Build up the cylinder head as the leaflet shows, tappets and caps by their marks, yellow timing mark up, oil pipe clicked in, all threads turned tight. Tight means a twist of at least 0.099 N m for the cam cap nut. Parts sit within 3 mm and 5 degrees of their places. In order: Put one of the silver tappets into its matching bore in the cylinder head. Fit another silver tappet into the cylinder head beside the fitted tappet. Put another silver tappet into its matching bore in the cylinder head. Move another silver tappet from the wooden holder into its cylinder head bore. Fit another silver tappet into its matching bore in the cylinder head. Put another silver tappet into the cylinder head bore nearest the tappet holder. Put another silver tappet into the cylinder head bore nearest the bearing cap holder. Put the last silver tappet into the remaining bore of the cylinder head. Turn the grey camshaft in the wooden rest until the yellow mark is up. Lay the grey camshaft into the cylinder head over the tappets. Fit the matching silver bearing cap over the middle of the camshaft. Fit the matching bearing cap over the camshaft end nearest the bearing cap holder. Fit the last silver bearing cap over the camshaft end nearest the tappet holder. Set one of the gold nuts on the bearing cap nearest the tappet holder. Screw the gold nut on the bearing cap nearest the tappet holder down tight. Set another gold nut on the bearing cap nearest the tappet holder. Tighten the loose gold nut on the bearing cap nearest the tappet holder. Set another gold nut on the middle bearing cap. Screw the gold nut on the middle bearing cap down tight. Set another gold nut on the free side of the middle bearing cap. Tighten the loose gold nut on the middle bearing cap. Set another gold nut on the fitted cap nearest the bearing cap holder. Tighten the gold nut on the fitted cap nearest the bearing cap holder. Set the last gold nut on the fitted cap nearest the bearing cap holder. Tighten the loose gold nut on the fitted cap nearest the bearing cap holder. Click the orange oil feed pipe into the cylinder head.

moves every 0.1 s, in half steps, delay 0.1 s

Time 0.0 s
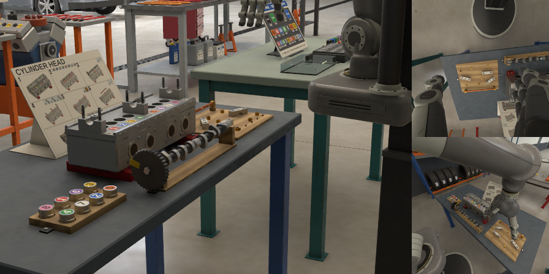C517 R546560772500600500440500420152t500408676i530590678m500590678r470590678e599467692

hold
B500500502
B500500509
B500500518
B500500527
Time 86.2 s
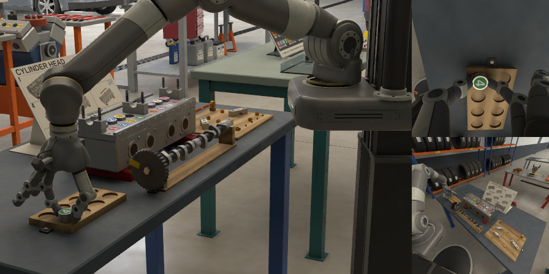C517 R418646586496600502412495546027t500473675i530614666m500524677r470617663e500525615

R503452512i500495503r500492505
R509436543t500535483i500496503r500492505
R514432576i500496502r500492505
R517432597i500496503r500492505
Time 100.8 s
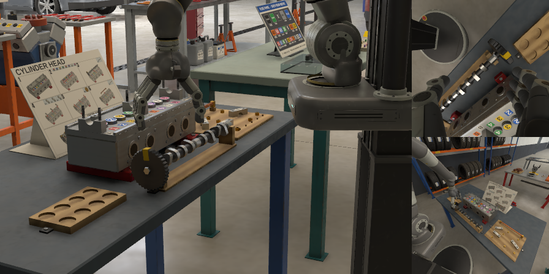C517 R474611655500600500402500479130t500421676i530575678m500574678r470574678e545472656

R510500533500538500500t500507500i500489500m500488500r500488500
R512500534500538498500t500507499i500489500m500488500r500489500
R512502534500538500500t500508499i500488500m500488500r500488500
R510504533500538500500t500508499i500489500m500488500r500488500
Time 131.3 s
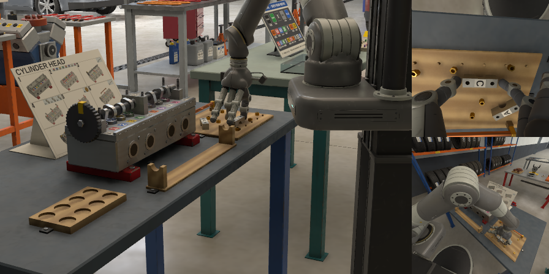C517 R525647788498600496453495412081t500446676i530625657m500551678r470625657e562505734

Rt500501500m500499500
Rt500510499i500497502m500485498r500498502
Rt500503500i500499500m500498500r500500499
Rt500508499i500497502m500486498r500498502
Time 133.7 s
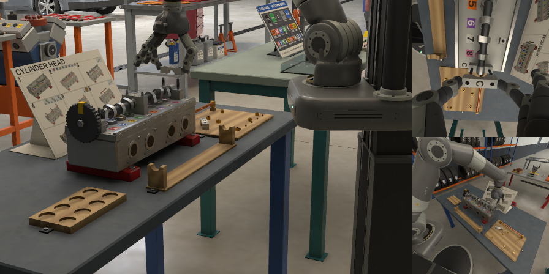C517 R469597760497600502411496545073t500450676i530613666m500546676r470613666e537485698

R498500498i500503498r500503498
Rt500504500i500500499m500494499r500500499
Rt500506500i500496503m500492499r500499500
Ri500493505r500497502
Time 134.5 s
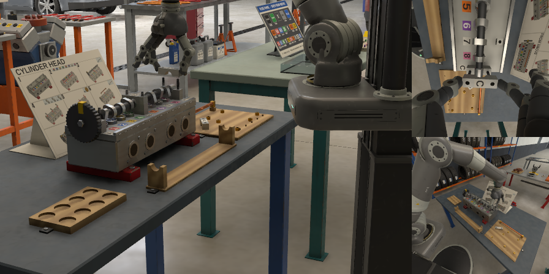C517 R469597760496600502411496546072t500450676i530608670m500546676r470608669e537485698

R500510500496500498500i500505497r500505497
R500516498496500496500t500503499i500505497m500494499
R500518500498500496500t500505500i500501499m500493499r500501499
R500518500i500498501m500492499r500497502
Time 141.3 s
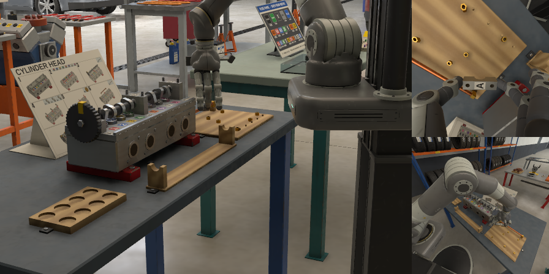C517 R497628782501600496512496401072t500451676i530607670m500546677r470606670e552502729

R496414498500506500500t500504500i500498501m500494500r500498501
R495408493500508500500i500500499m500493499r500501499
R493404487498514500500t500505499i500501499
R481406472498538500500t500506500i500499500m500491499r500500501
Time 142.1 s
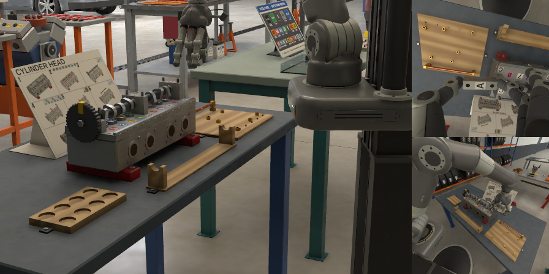C517 R489592770498600496458496409072t500451676i530601673m500546677r470600673e554484709

R458484439500582500500t500504500i500501499m500493499r500502499
R461488437500582500500i500503498m500494499r500503499
R460492439500580500500i500505497r500505498
R462494441498578500500t500506499i500503499m500492499r500502499
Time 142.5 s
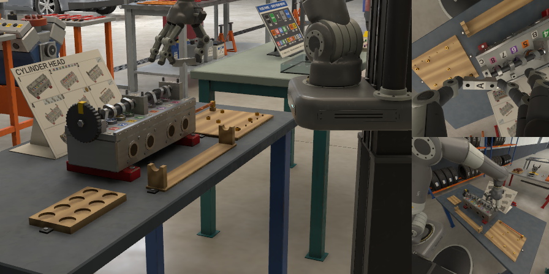C517 R480588757496600498412496453072t500451676i530602672m500546677r470603672e550480698

R462494441498578500500i500501500r500499500
R460494441500578500500i500498501
R460494439500578500500t500505499m500493499
R462494441500578500500t500504500i500499500r500501500
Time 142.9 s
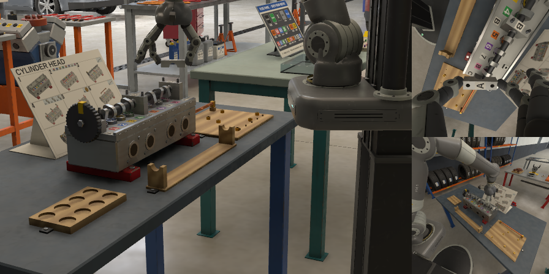C517 R471587743496600500401496512072t500451676i530603672m500546677r470603672e546477690

R462494441500578502500i500503498m500494500r500503499
R460496439500578502500t500503500i500505497m500495500r500505498e487498474
R460496439500578500500i500507497r500505497e484500478
R460494441500578500500i500506497m500494499r500504497
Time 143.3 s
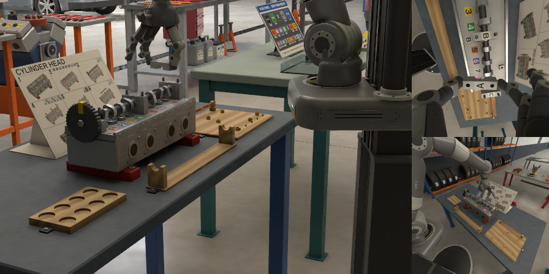C517 R463586730497600503426496567072t500451676i530605670m500547677r470607670e543476683

R462494441500578500500t500504500i500502499m500493499
R462494439500578500500i500499500r500500499
R458494439500580500500i500498501r500498501
R458496439500582500500t500506499i500497502m500491499r500497502
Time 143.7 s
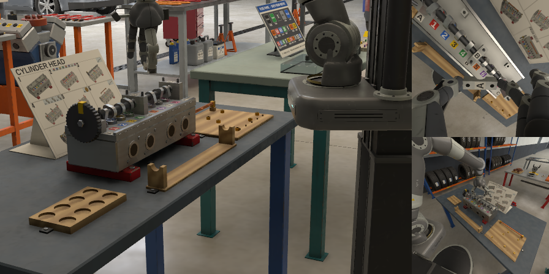C517 R454585717499600504478495597072t500451676i530609669m500546677r470609669e538477677

R458496439500584502500t500507499i500494503r500495503
R459494437500584502500i500492504r500493504
R455492435500586500500t500506500i500493504r500493504
R455494433500588500500t500504500i500497502m500493499r500496502
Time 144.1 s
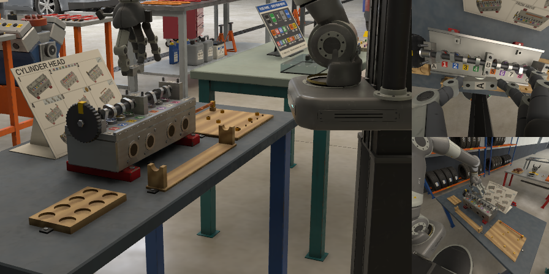C517 R443584701502600504550495586072t500451676i530601673m500546677r470602672e530480669

R455496433500590500500i500501500r500501500
R457494433500590500500i500504498m500494499r500504498
R455494433500590502500m500493499
R453496432500592502500t500505499r500501499
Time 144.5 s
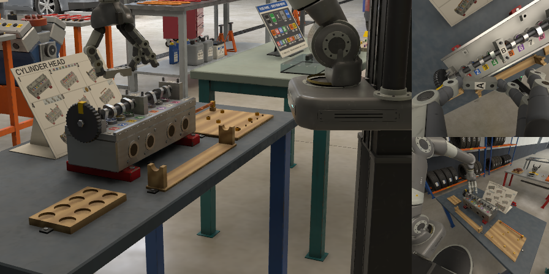C517 R433583686504600502594495533072t500451676i530603672m500546677r470604672e522484661

R455502433500590500500i500500499m500492499e467526470
R457510437500586500500i500499500r500499501
R464530448500574502500m500493500
R474552459500556502500t500504500i500501500m500494500r500501500
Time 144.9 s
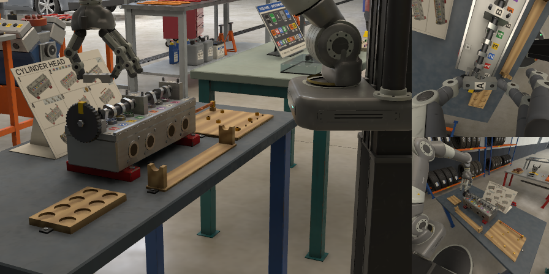C517 R425584673505600499597495475072t500451676i530603672m500546677r470604672e516489655

R485558476500534502500i500503499m500495500r500502498e475524471
R493550491498514500500i500505498r500504497e481522470
R500532498i500504498m500494499r500504497e488514481
R502512500500500502500i500501499m500493499r500502499e499502494
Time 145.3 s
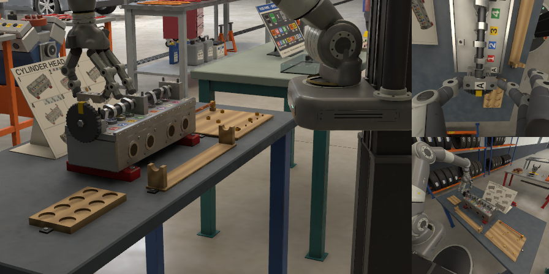C517 R422596668505600498589495454072t500451676i530607670m500547678r470606670e510495648

Rt500505500m500492499
Ri500498501r500498501
Ri500497501m500492499r500497502
Rt500506499i500495503m500491499r500495503
Ri500495503r500495503
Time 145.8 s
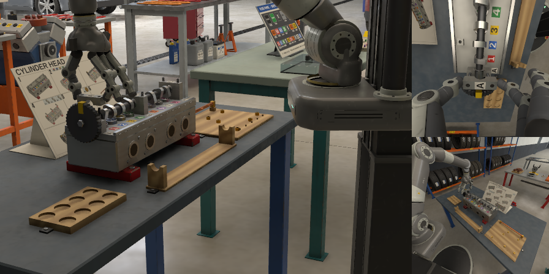C517 R422597668504600498589496454072t500451676i530606670m500546677r470606670e510495648

Ri500496502
hold
R500504502498502502500t500505500i500499500m500493499
R500508502493502505500i500502499r500501499
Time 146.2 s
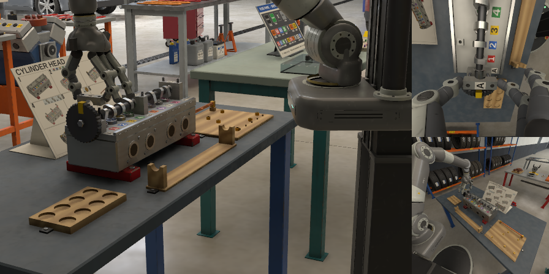C517 R422597668504600498589496454072t500451676i530600673m500546677r470601673e510495648

R500512502491502505500t500504500i500503499r500502499e502498498
R502514502i500504498r500503498e497504490
R500520498r500503499e494508485
R500528498t500505499e490514479
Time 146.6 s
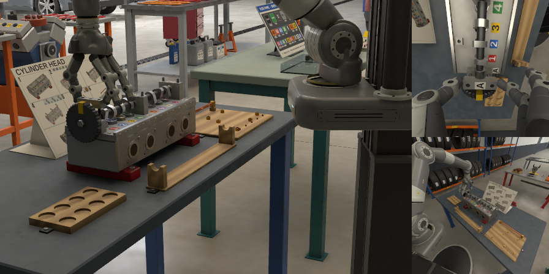C517 R422600668501600493588496453072t500451676i530603672m500546677r470603672e509496646

R500532500i500499500m500492499r500499500e490516483
R500534500t500506499i500498501r500497501e491512491
R502524502r500497501e494508497
hold
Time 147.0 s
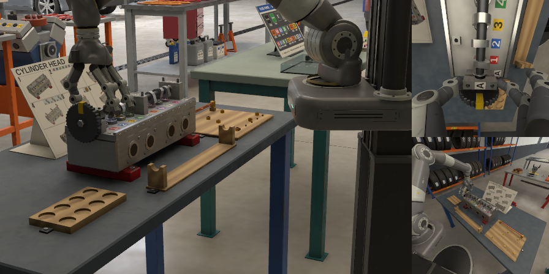C517 R422606668501600494588496453072t500451676i530603672m500546677r470603672e507499644

R500500500t500504500i500501500m500493499r500501500
Ri500503499m500494499r500503499
Rr500504498
Rt500502500i500500499m500497500r500501500
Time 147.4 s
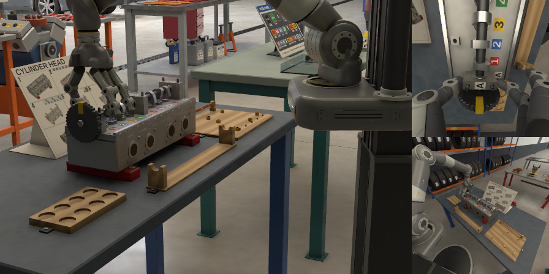C517 R422608668501600494588496453072t500451676i530604672m500546677r470603672e507499644

R500498500t500500501i500498501m500500501r500498501
Rt500499500i500498501m500502501
R500496500t500497500m500503500
R500482500t500496500m500504500r500499500
R500460500t500492500i500507496m500507500r500507496
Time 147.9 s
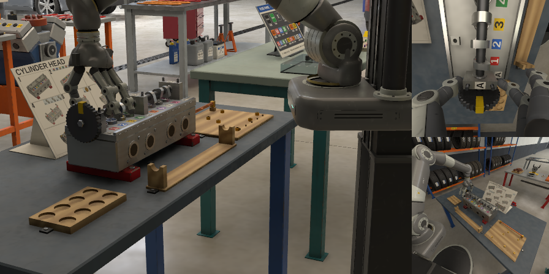C517 R422607668501600493588496453076t500449676i530603672m500548678r470603673e507499644

R502448500t500494500i500514491r500515491
R502450500i500516489r500516490
R500466500i500514490r500513490
Ri500509493r500507494
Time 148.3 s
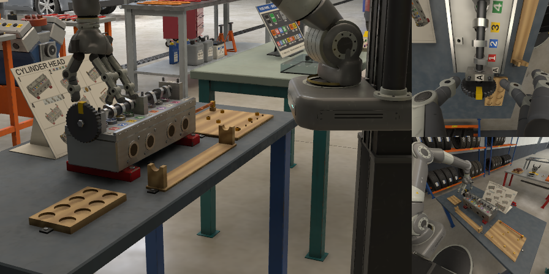C517 R422597668501600494588496453088t500443676i530615665m500554678r470616665e510496644

Ri500505496r500505496
Ri500502498
Rt500501500m500499500r500505495
R511502513500490500500t500509499m500491499r500503497
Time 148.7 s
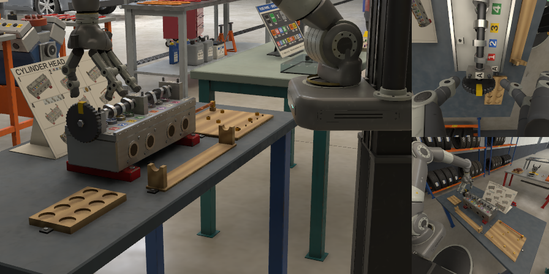C517 R422596668501600494588496453089t500443676i530623659m500555678r470622660e511495644

R528504533500478500500t500511495m500488494
R550506558500462500500t500512493m500488492
R568506578500446500500t500511488m500487483
R579510589500438500500t500513485m500488487
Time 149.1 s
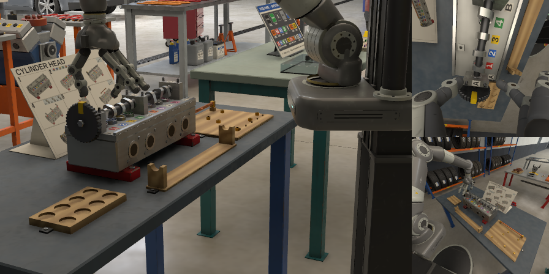C517 R428597675502600494595496469067t500453673i530622660m500543673r470624657e513492648

R582510596502436500500t500511488m500489491
R584510596502436498500m500490497
R584510596502434498500t500504497m500494499
R584512596502434498500t500502500m500495500
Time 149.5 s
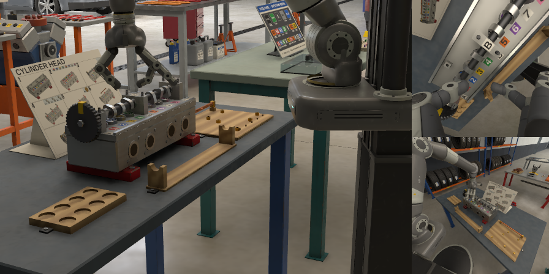C517 R446599696504600496598497518040t500466658i530622660m500529660r470624657e522485659

R584512594502434498500t500503501m500495500
R584510596502434500500t500505502
R582510596502434500500t500503501m500499500
R584516596502436498500t500508497i500501499m500491495r500497503
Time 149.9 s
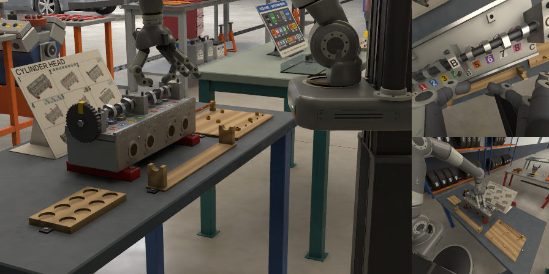C517 R465602718505600500576496564030t500470658i530622660m500523660r470624657e530480669

R582524592500436500500t500503500i500503497m500499500r500501500
R581534589500436500500t500503499i500502498m500494498r500499501
R579544589502440500500t500509496i500499500m500486493r500497502
R577552589502440500500t500502499i500503497m500498499r500500499
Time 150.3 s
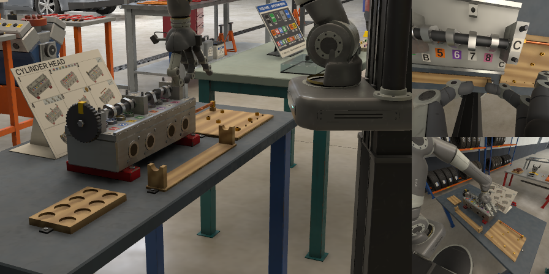C517 R483607739504600502535496593021t500475657i530621660m500519659r470624658e535479679

R577554587502440500500t500500501i500505496m500506503r500504496
R577554587502440502500t500497503r500506495e524518575
R577554587502440502500i500505496
R577552589502440502500i500502498m500503501r500505496
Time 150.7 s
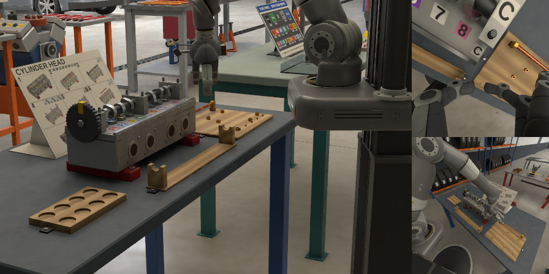C517 R500619759501600504489496599018t500477657i530622659m500519659r470621661e539483695

R575552587500440502500r500502498
R577554587500442502500i500501499
R579554589502442502500i500503497r500502498
R575552585502442502500
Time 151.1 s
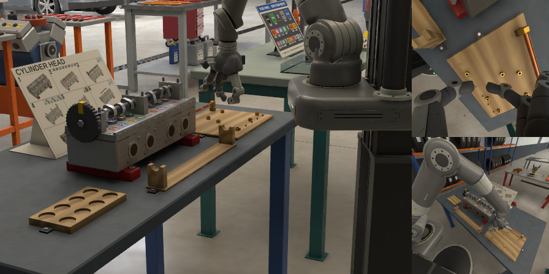C517 R520633781498600504441496581022t500476658i530622659m500522660r470622659e550493719

R572548580502444502500
R559540565502454500500
R541528545502468500500
R521514525502482500500
